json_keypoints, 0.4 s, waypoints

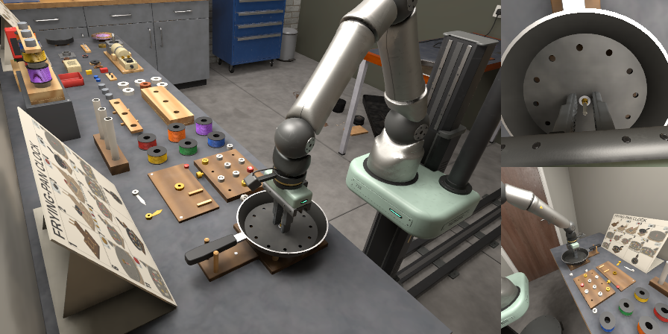R 513 56 47, 0 0 -100, -1 -100 0, 20. Camera 915 482 600, -48 -67 -57, -84 54 6
{"arm": {"points": [513.0, 55.8, 166.8, 513.3, 75.9, 46.8, 512.9, 35.6, 46.8]}}

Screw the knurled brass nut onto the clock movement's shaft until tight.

{"arm": {"points": [513.0, 55.7, 181.1, 513.1, 76.1, 61.1, 513.0, 35.1, 61.1]}}
